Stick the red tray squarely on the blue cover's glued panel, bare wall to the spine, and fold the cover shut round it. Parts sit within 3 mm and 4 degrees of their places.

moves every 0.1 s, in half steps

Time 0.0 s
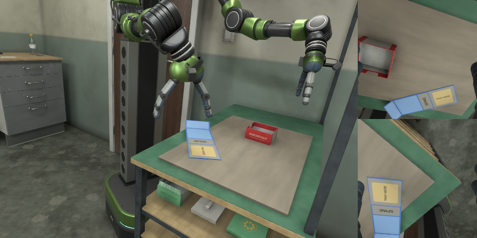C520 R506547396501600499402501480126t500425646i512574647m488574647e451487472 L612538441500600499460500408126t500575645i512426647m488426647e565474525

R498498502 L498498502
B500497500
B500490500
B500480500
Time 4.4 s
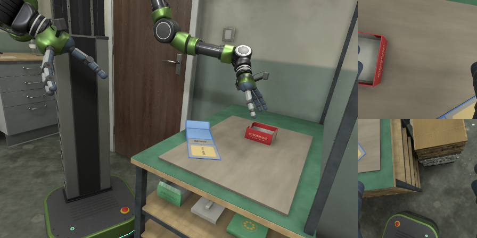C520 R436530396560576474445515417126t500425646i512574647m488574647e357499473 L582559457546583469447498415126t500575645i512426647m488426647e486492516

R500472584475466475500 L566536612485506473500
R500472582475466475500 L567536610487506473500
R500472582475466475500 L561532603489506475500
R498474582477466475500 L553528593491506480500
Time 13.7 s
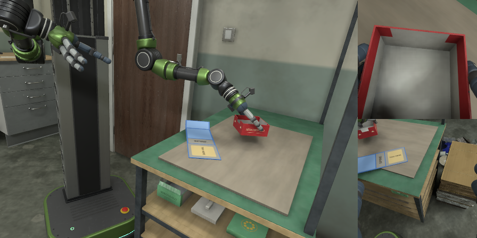C520 R437521422585550484481500402126t500425646i512574647m488574647e350524486 L584575470572569507508501400106t500562646i512439647m488439646e465525521

L453536472500454498500
L459538474500458498500
L465538478498464498500
L475530485498474498500
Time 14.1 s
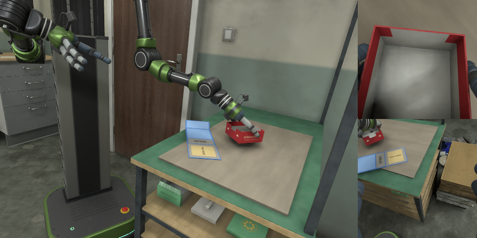C520 R437521422585550484481500402126t500425646i512574647m488574647e350524486 L577581466568569525533502406106t500562646i512439647m488439646e465524518

L483522489498482498500
L490518495
L494516500
L496512502
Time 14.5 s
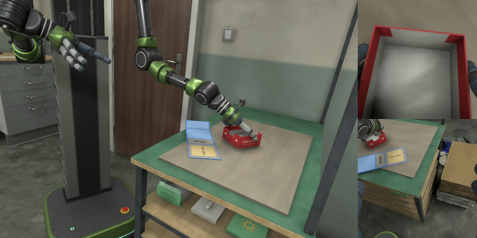C520 R437521422585550484481500402126t500425646i512574647m488574647e350523486 L575585465566568531542501409106t500562646i512439647m488439646e466524516

hold
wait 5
L500498502
hold
hold
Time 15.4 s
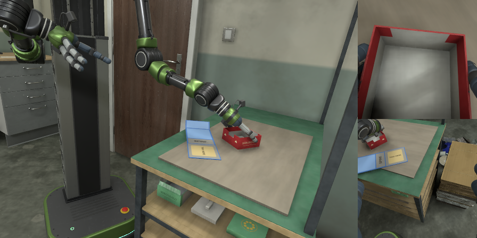C520 R437521422585550484481500402126t500425646i512574647m488574647e350523486 L575586465566568531542501409106t500562646i512439647m488439646e466524516

hold
L500500502500500502500
Lt500494501i500506501m500506501
Lt500498500i500502500m500502500
Lt500501500i500499500m500499500
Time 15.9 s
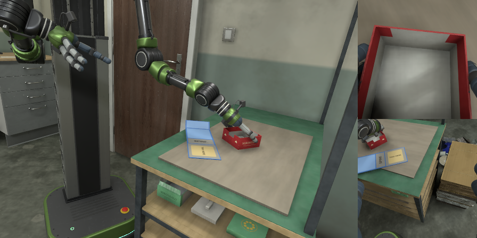C520 R437521422585550484481500402126t500425646i512574647m488574647e350523486 L575586465566569531542501409107t500562645i512439647m488439646e467524516

L498498500t500502500i500498500m500498500
Lt500503500i500497500m500497500
Lt500504500i500496500m500496500
Lt500510500i500490500m500490500
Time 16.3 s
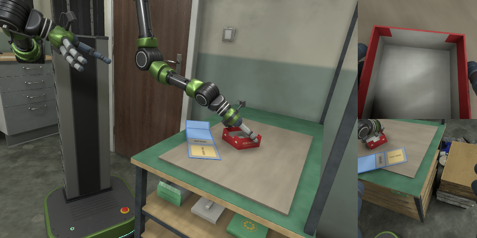C520 R437521422585550484481500402126t500425646i512574647m488574647e350523486 L575586465565569531542501409116t500567645i512434646m488434646e467524516

Li500491500
hold
Lt500502500
hold
L498490502
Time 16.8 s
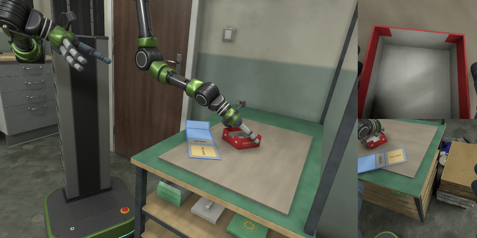C520 R437521422585550484481500402126t500425646i512574647m488574647e350523486 L575586465565569531542501409126t500575645i512426646m488426646e467524516

L496478500
L494458500
L492442500
L492432500500506500500
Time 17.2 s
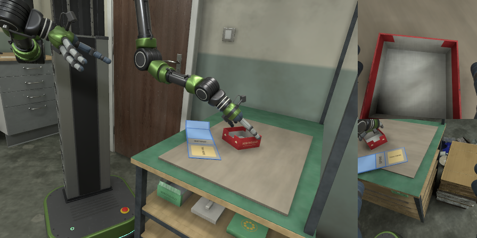C520 R437521422585550484481500402126t500425646i512574647m488574647e350523486 L574580465566569531542501409126t500575645i512426646m488426646e465524517

L492432500502514500500
L494446502502524500500
L494462502502534498500
L496478504500542498500
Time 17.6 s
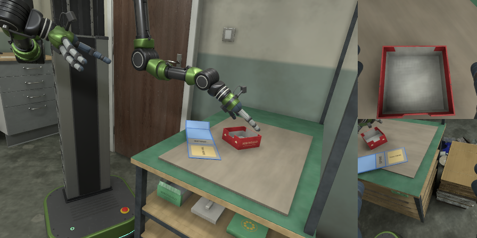C520 R437521422585550484481500402126t500425646i512574647m488574647e350523486 L573572464569569523529502404126t500575645i512426646m488426646e462525520

L496486504500546498500
L498492506500548498500
L498494506500550498500
L498494504500550498500
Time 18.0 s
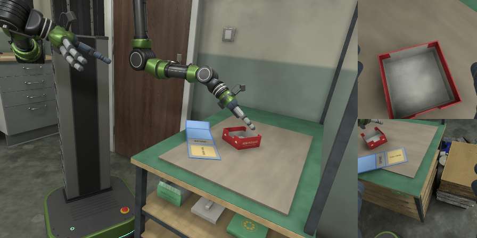C520 R437521422585550484481500402126t500425646i512574647m488574647e350524486 L573571465573568507507502400126t500575645i512426646m488426646e458526524

L498492502500552498500
L498492502500552498500
L498492502500552498500
L498492504500550498500
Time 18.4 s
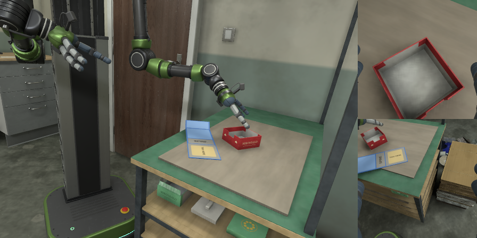C520 R437521422585550484481500402126t500425646i512574647m488574647e350524486 L573570464572568486479503402126t500575645i512426646m488426646e458526525

L498494504500550498500
L498494504500550498500
L500494504500550498500
L500494504500552498500
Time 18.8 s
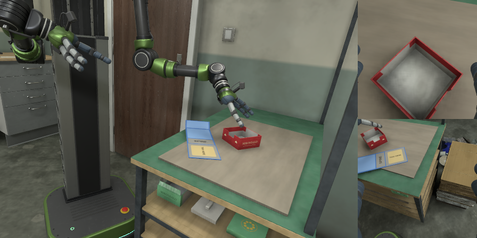C520 R437521422585550484481500402126t500425646i512574647m488574647e350524486 L573570464565567465450503414126t500575645i512426646m488426646e462525525

L498494504500552500500
L500494504500550500500
L500494504500550500500
L500494504502550500500
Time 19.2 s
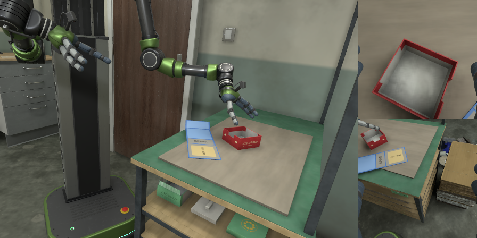C520 R437521422585550484481500402126t500425646i512574647m488574647e350524486 L572569464553567448428504431126t500575645i512426646m488426646e470524524

L500494504502550498500
L500494504502546498500
L498496504500540500500
L498496502500532500500
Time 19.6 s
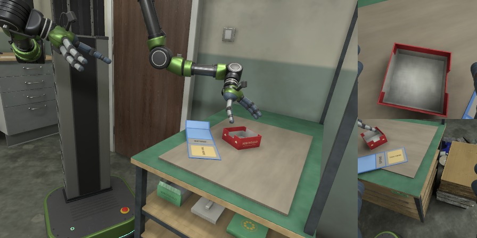C520 R437521422585550484481500402126t500425646i512574647m488574647e350524486 L572568465541567438414505449126t500575645i512426646m488426646e480521523

L498496502500522500500
hold
L498496500500506500500
hold
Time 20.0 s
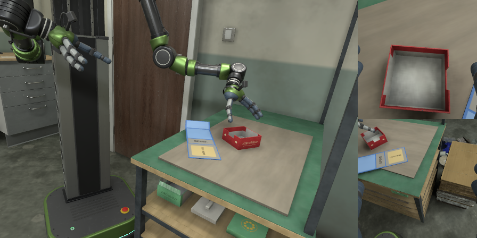C520 R437521422585550484481500402126t500425646i512574647m488574647e350523486 L572568465534567434409505458126t500575645i512426646m488426646e484520523

hold
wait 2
L500506498
L502518494
L505536488502500498500
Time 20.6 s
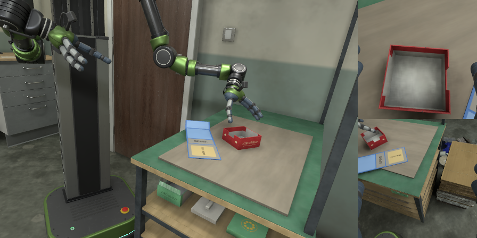C520 R437521422585550484481500402126t500425646i512574647m488574647e350523486 L572569464534567434409505458126t500575645i512426646m488426646e485520523

L505552484502502498500
L507562484
L505566488
L502562492
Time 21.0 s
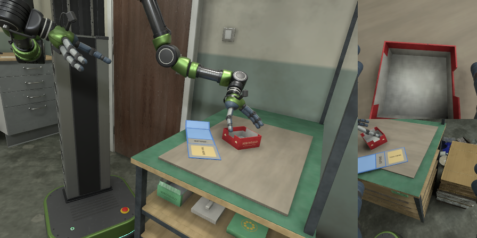C520 R437521422585550484481500402126t500425646i512574647m488574647e350524486 L574579462534567434409505459126t500575645i512426646m488426646e489518521

L500554496
L498540498
L498524500
L498512500
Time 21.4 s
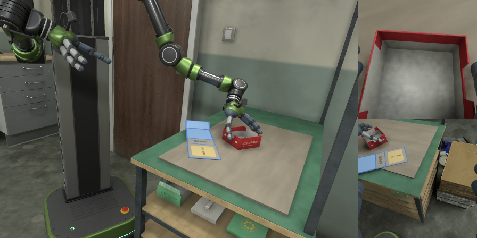C520 R437521422585550484481500402126t500425646i512574647m488574647e350523486 L574586461534567434409506459126t500575645i512426646m488426646e492516520

hold
hold
Lt500495500i500505500m500505500
Lt500487500i500513500m500513500
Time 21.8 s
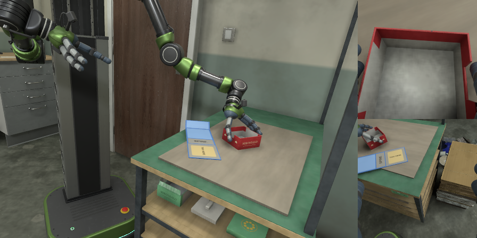C520 R437521422585550484481500402126t500425646i512574647m488574647e350523486 L574587461534567434409506459126t500572645i512429647m488429647e492516520

Lt500487500i500512500m500513500
Lt500488500i500512500m500512500
Lt500491500i500512500m500512500
Lt500497501i500502501m500501501
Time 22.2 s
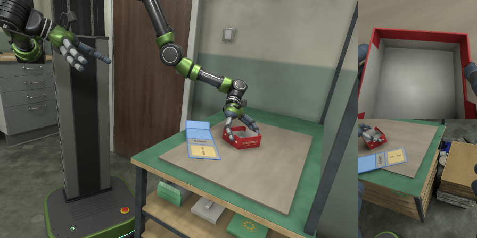C520 R437521422585550484481500402126t500425646i512574647m488574647e350523486 L574587461534567434409506459106t500563645i512440646m488441646e492516520

Lt500493502i500503501m500503501
Lt500489503i500505502m500504502
Lt500490502m500507501
L498490500t500490501i500509501m500509501
L498482500i500510501
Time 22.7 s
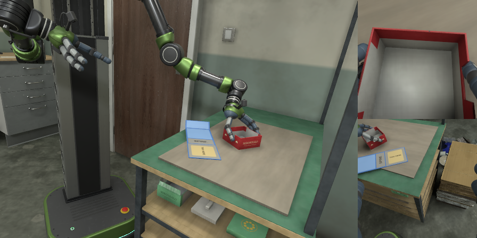C520 R437521422585550484481500402126t500425646i512574647m488574647e350523486 L574587461534567434409506459105t500561646i512438647m488439647e492516520

L498468500
L498458500
L498456500
L498462502
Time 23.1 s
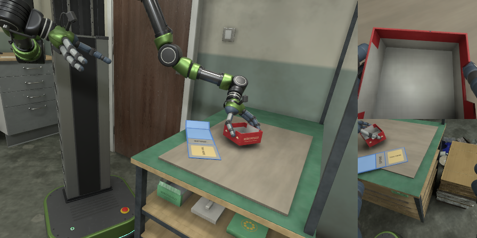C520 R437521422585550484481500402126t500425646i512574647m488574647e350523486 L574582461534567434409506459105t500562645i512439647m488440647e490517521

L498476502
hold
hold
hold
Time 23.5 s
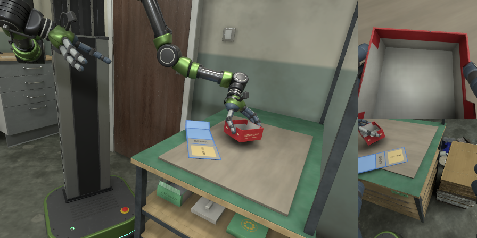C520 R437521422585550484481500402126t500425646i512574647m488574647e350523486 L574579461534567434409506459105t500562645i512439647m488440647e489518521

L492492498500496500500
L486488493500490500500
L475480485500482500500
L465474478500474500500
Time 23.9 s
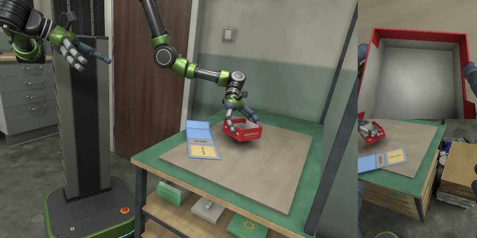C520 R438521422585550484481500402126t500425646i512574647m488574647e350523486 L573578460536567436411505455105t500562645i512439647m488440647e486519521

L453472472500466500500
L446472467500458500500
L442476465498454500500
L440482465498452498500
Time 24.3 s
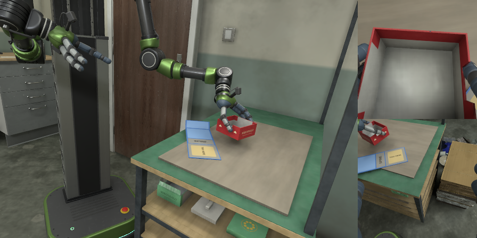C520 R437521422585550484481500402126t500425646i512574647m488574647e350523486 L564574455551568447424506435105t500562645i512439647m488440647e470524522

L438488465498452498500
L438492465498454500500
L438496465498454500500
L440502465500454500500
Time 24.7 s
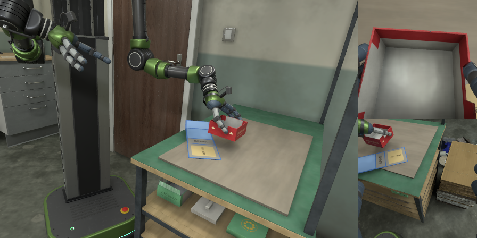C520 R437521422585550484481500402126t500425646i512574647m488574647e350524486 L555573449563568462444506417105t500562645i512439647m488440647e456526526

L440506465500452500500
L440510465500452498500
L438514465498452498500
L438518465498454498500
